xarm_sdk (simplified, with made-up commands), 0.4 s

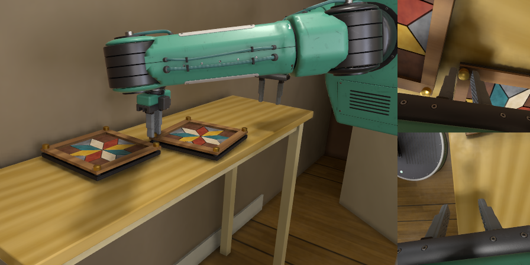R 444 -148 976, 0 0 -100, 98 20 0, 50. L 615 227 906, 0 0 -100, 20 -98 0, 25. Base. Camera -171 976 1280, 60 -73 -33, -76 -64 4
right.set_servo_cartesian([443.6, -148.0, 976.3, -180.0, -0.1, 101.3])
right.set_gripper_position(385)
left.set_servo_cartesian([614.6, 227.1, 906.2, 180.0, 0.0, 11.6])
left.set_gripper_position(194)
base.move(0.0, 0.0, 0.0)

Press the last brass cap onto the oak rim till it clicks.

right.set_servo_cartesian([443.6, -148.0, 976.3, -180.0, 0.1, 101.3])
left.set_servo_cartesian([615.2, 227.1, 914.8, 180.0, -0.1, 11.6])
base.move(0.0, -0.1, 0.0)
